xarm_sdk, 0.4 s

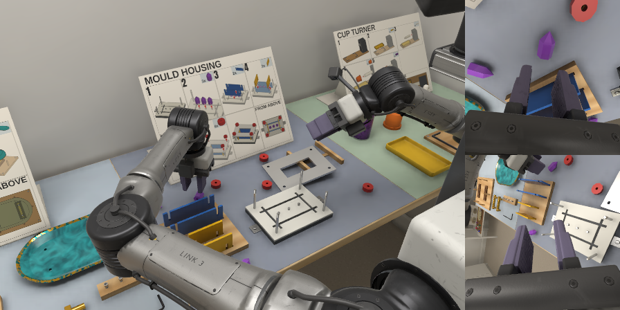R 466 -70 228, 41 71 -57, 41 -71 -58, 29. L 619 169 67, -1 -1 -100, -70 -71 1, 29. Base. Camera -74 454 693, 70 -40 -59, -50 -86 -1
right.set_servo_cartesian([465.9, -70.3, 228.2, -134.8, -35.8, -0.1])
right.set_gripper_position(262)
left.set_servo_cartesian([619.1, 169.2, 66.7, 179.5, -0.1, -44.6])
left.set_gripper_position(259)
base.move(0.0, 0.0, 0.0)

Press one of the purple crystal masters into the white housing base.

right.set_servo_cartesian([465.7, -69.6, 228.0, -134.9, -35.9, 0.1])
left.set_servo_cartesian([619.0, 170.5, 50.7, 179.8, 0.0, -44.4])
base.move(0.0, 0.1, 0.0)
